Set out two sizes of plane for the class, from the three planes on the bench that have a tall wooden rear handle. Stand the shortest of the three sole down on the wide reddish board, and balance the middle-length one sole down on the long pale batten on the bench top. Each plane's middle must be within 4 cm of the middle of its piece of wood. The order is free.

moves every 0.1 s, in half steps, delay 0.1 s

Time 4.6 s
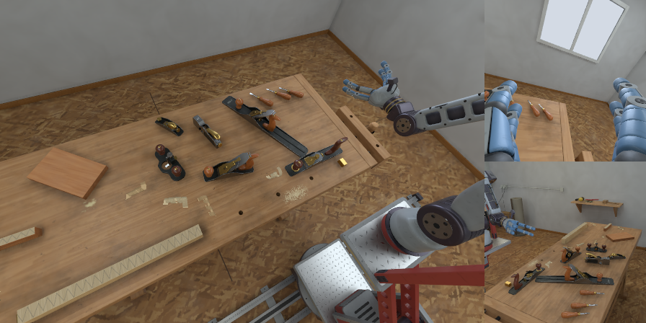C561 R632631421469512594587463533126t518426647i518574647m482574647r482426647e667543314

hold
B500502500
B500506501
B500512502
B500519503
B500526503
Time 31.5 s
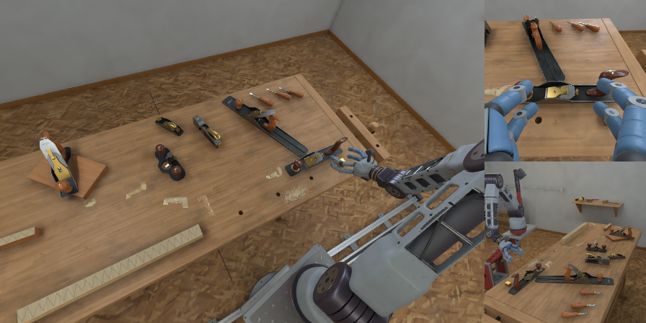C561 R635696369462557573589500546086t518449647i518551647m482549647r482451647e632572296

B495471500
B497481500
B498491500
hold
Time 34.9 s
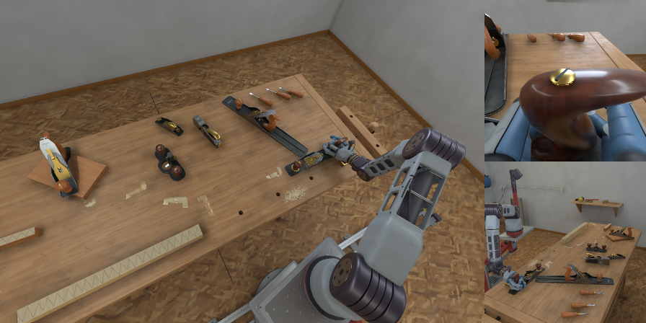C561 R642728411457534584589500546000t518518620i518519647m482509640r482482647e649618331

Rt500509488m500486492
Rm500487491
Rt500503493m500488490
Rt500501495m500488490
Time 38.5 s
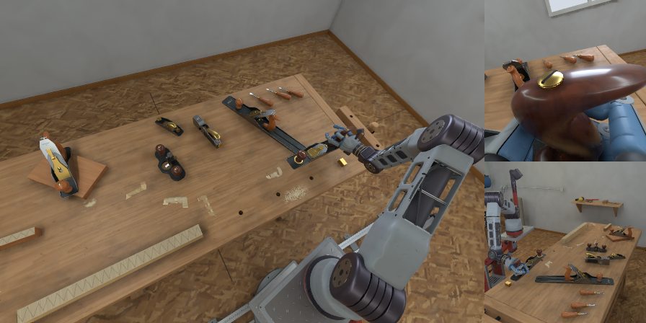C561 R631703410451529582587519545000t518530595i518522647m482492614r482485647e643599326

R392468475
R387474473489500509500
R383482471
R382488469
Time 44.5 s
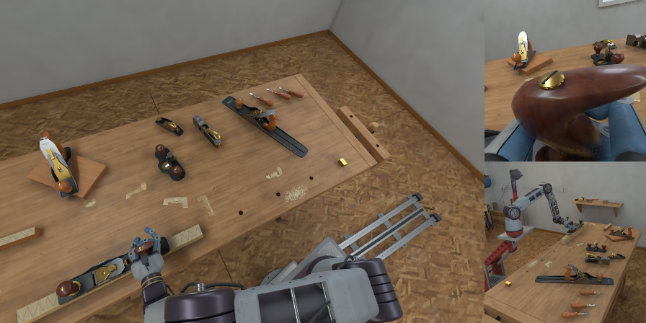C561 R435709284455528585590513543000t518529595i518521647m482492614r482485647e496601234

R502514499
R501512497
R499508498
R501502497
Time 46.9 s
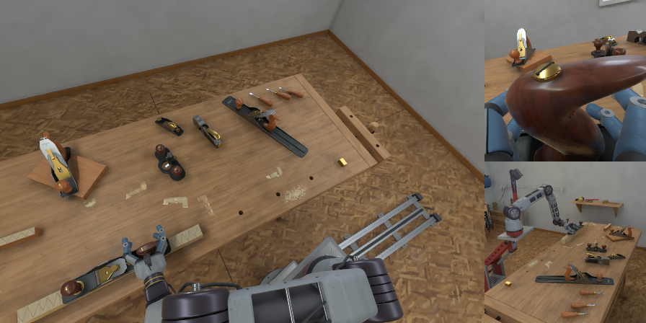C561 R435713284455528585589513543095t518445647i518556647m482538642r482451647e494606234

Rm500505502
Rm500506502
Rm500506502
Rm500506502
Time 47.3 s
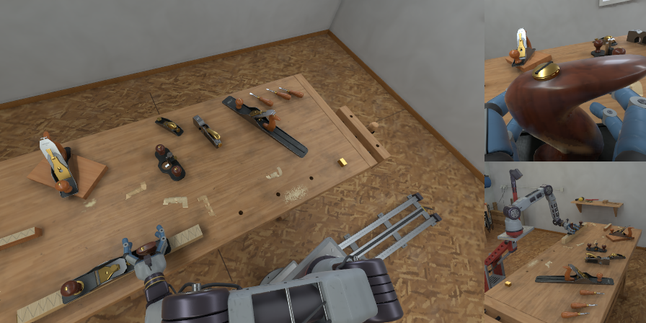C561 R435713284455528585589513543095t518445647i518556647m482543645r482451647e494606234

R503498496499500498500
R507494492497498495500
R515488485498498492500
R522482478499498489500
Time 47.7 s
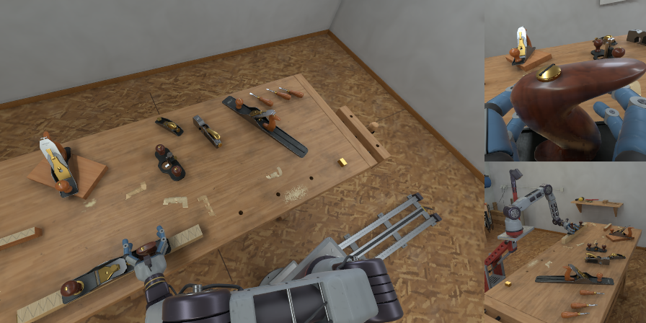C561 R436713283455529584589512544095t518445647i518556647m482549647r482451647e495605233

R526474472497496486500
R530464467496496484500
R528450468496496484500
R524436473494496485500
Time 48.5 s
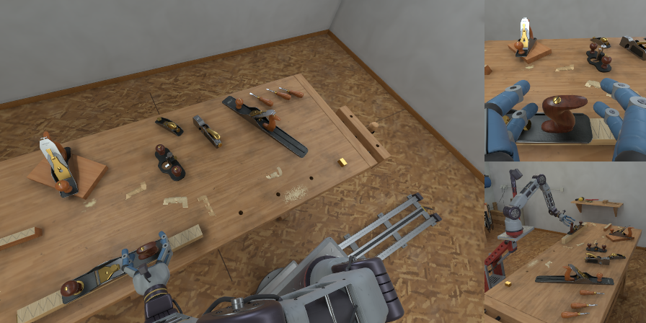C561 R444692273458544579588500547095t518445647i518556647m482549647r482451647e510580231

R503416498489500492500
R503422498490502494500
R503432496491502496500
R501442497493500495500
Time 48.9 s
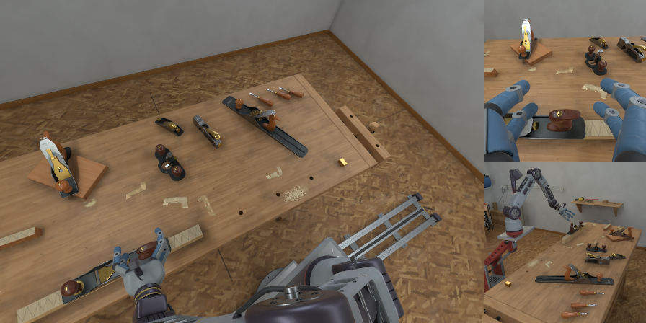C561 R445675273460552576588500547095t518445647i518556647m482549647r482451647e523566234

R502454499494500497500
R502464499496500497500
R500476500497500499500
hold
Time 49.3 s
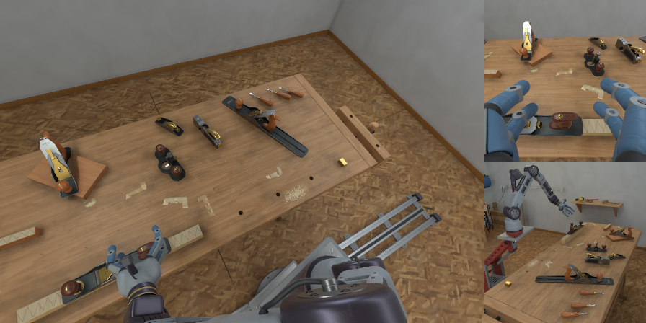C561 R445667272461556573588500547095t518445647i518556647m482549647r482451647e530560236

R500496500
hold
hold
R500502500
hold
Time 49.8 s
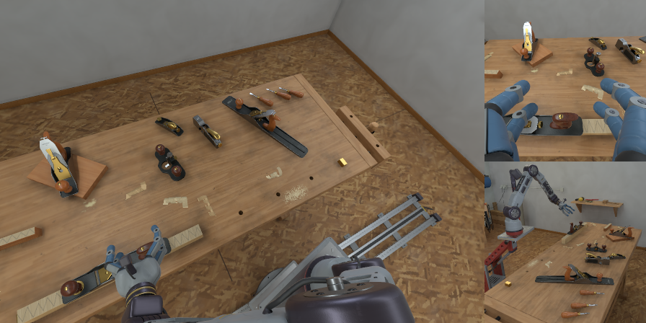C561 R445666272461556573588500547095t518445647i518556647m482549647r482451647e532559236

hold
hold
hold
hold
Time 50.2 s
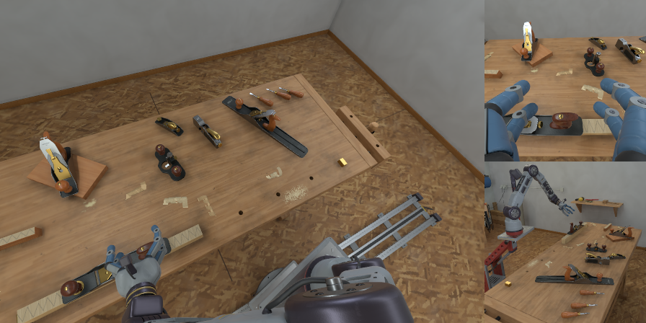C561 R445666272461556573588500547095t518445647i518556647m482549647r482451647e531559236

hold
hold
hold
hold
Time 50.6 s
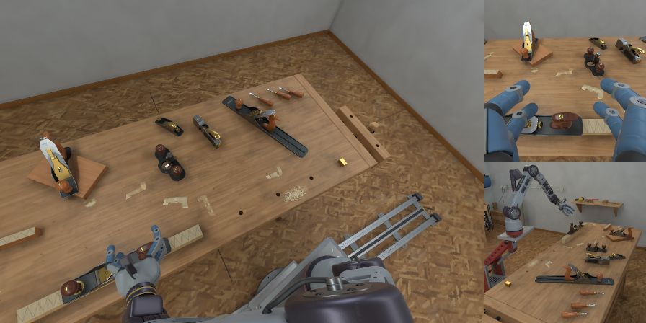C561 R445666272461556573588500547095t518445647i518556647m482549647r482451647e531559236

done
